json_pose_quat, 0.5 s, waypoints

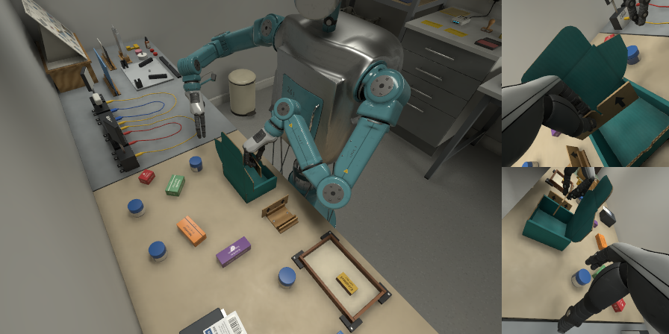R 399 -250 141, 0 0 -100, 42 91 0, 96, tips 15 -12 123, 21 106 124, 4 106 125. L 339 30 143, 0 0 -100, -99 13 0, 0, tips 15 -38 124, 19 -51 126, 4 -52 125. Base. Camera 710 560 835, -37 -55 -74, -83 56 0
{"right": {"position": [0.399, -0.250, 0.141], "rotation": [0.001, -0.217, -0.976, 0.000], "gripper": 0.096, "thumb": [0.015, -0.012, 0.123], "index": [0.021, 0.106, 0.124], "middle": [0.004, 0.106, 0.125]}, "left": {"position": [0.339, 0.030, 0.143], "rotation": [0.000, -0.660, 0.752, -0.001], "gripper": 0.000, "thumb": [0.015, -0.038, 0.124], "index": [0.019, -0.051, 0.126], "middle": [0.004, -0.052, 0.125]}, "base": [0.000, 0.000, 0.000]}

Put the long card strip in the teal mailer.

{"right": {"position": [0.400, -0.250, 0.141]}, "left": {"position": [0.340, 0.020, 0.096], "rotation": [0.008, -0.705, 0.708, -0.031], "thumb": [0.017, -0.054, 0.118], "index": [0.019, -0.038, 0.121], "middle": [0.004, -0.047, 0.123]}}
